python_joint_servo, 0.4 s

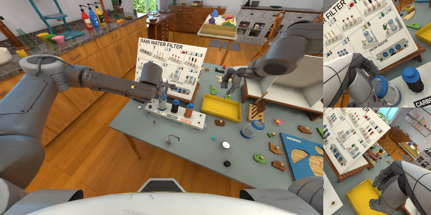R joints 107 93 -106 121 -105 52 -123, 540 -320 242, 0 0 -100, 100 0 0, 30, tips 15 27 134, 26 74 136, 7 73 135, -11 43 71. L joints 80 42 -85 123 43 -76 91, 589 -8 148, -1 -1 -100, -97 26 1, 61, tips 12 -11 134, 26 -87 136, 7 -89 136, -11 -43 67. Torso joints 717. Base. Head 0 50. Camera 132 -1 591, 64 0 -77, 0 -100 0
right.servo_j([1.874, 1.618, -1.846, 2.107, -1.830, 0.909, -2.144])
right.gripper.move(0.030)
right.move_thumb(0.015, 0.027, 0.134)
right.move_index(0.026, 0.074, 0.136)
right.move_middle(0.007, 0.073, 0.135)
right.move_ring(-0.011, 0.043, 0.071)
left.servo_j([1.398, 0.730, -1.477, 2.144, 0.753, -1.329, 1.593])
left.gripper.move(0.061)
left.move_thumb(0.012, -0.011, 0.134)
left.move_index(0.026, -0.087, 0.136)
left.move_middle(0.007, -0.089, 0.136)
left.move_ring(-0.011, -0.043, 0.067)
torso.move(0.717)
base.move(0.000, 0.000, 0.000)
head.move(-0.001, 0.874)

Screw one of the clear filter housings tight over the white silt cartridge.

right.servo_j([1.863, 1.612, -1.852, 2.111, -1.851, 0.899, -2.126])
right.move_thumb(0.014, 0.027, 0.134)
right.move_index(0.026, 0.073, 0.136)
left.servo_j([1.488, 0.496, -1.490, 1.985, 1.019, -1.851, 2.381])
left.gripper.move(0.062)
left.move_index(0.025, -0.090, 0.136)
left.move_middle(0.007, -0.090, 0.136)
left.move_ring(-0.011, -0.043, 0.070)
torso.move(0.724)
